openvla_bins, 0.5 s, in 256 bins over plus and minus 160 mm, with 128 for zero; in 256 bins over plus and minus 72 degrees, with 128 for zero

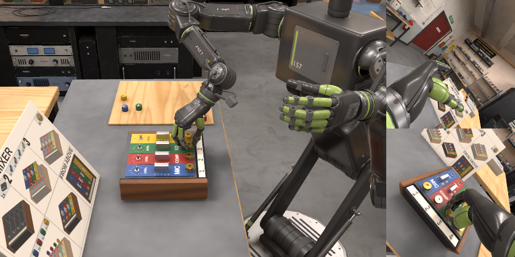R -11 45 1179, -1 84 54, -92 20 -33, 14, tips 14 32 124, 25 58 124, 5 64 126, -10 43 56, -22 42 51. L 189 -69 766, -95 -25 18, 28 -41 87, 96, tips 15 12 123, 21 -106 124, 4 -106 125, -13 -107 122, -28 -104 102. Base. Camera 782, 2 -83 -55

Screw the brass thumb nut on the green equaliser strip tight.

128 128 128 128 83 97 83 124 103 134 129 144 130 127 148 132 128 126 130 128 127 130 128 128 128 128 128 128 255 128 128 128 128 128 128 128 128 128 128 128 128 128 128 128 128 128 128
